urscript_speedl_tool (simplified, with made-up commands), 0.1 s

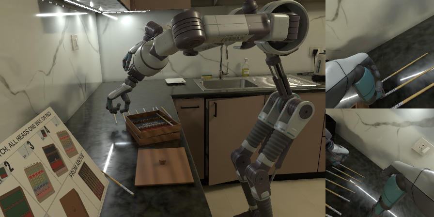R -164 219 1690, 0 100 0, -98 0 -18, 119, tips 21 -14 152, 30 130 154, 6 130 154. L -251 422 1392, 1 100 0, 98 -1 22, 3, tips 24 -41 133, 26 -75 136, 9 -54 93. Base. Camera 1284, -1 28 96, 100 4 0

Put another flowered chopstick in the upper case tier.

right: speedl(in_tool([0.000, 0.000, 0.000, 0.00, 0.00, 0.00]), a=5)
right: rq_move(0)
right: set_thumb([0.000, 0.000, 0.000])
right: set_index([0.000, 0.000, 0.000])
right: set_middle([0.000, 0.000, 0.000])
left: speedl(in_tool([0.008, -0.006, 0.007, 0.03, 0.01, 0.00]), a=5)
left: rq_move(248)
left: set_thumb([0.000, 0.000, 0.000])
left: set_index([0.000, 0.000, 0.000])
left: set_middle([0.000, 0.000, 0.000])
set_base([0.000, 0.000, 0.00])
